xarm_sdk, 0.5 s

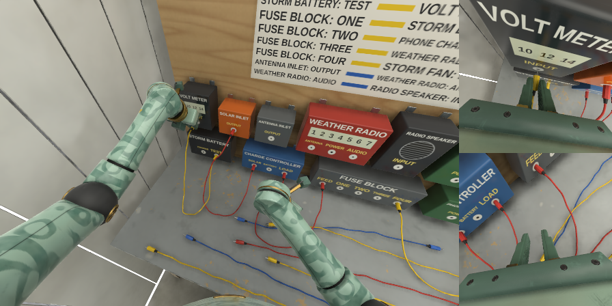R 406 -193 915, 38 -44 -82, -76 -65 0, 23. L 651 137 1048, 52 -18 -83, -32 -95 0, 11. Base. Head 0 47. Camera 115 0 1477, 68 0 -74, 0 -100 0
right.set_servo_cartesian([406.1, -193.1, 914.8, -179.9, -35.4, -49.8])
right.set_gripper_position(181)
left.set_servo_cartesian([650.9, 136.9, 1047.7, 179.9, -33.7, -18.6])
left.set_gripper_position(89)
base.move(0.0, 0.0, 0.0)
head.move(0.0, 47.3)

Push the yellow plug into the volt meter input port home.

right.set_servo_cartesian([406.1, -193.2, 914.8, -179.8, -35.4, -49.8])
left.set_servo_cartesian([667.9, 131.1, 1048.1, 179.9, -33.8, -18.6])
left.set_gripper_position(3)
base.move(-0.2, 0.1, 0.0)
